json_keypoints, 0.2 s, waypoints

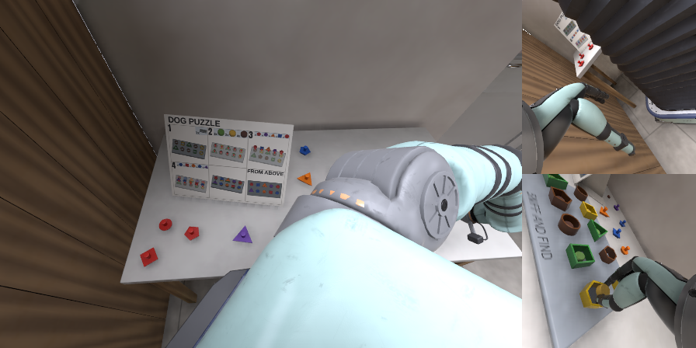R -226 -638 824, 0 0 -100, 95 -32 0, 9, tips 12 24 104, 13 53 105, 6 38 53. L 66 330 814, 0 0 -100, -62 79 0, 81, tips 13 10 103, 18 -89 104, 3 -90 105. Base. Head -55 52. Camera 45 -62 1476, 33 -50 -80, -82 -57 2
{"right": {"points": [-225.9, -638.6, 944.2, -239.9, -633.8, 824.2, -212.4, -643.0, 824.1], "thumb": [12.3, 23.9, 104.2], "index": [13.0, 53.1, 105.0], "middle": [5.8, 38.0, 52.8]}, "left": {"points": [65.9, 329.9, 934.3, 35.2, 369.4, 814.2, 97.4, 290.3, 814.5], "thumb": [12.7, 10.3, 103.3], "index": [17.8, -89.0, 104.3], "middle": [3.4, -89.5, 105.2]}, "base": [0.0, 0.0, 0.000], "head": [-0.958, 0.908]}

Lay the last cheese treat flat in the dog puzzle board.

{"right": {"points": [-224.9, -639.2, 937.1, -234.3, -636.1, 817.1, -215.4, -642.5, 817.1], "thumb": [14.6, 46.7, 96.3], "index": [16.4, 32.0, 96.1], "middle": [5.8, 38.0, 52.7]}, "left": {"points": [66.4, 329.6, 934.4, 35.6, 369.1, 814.3, 97.8, 289.9, 814.5]}, "base": [0.1, 0.0, 0.000]}
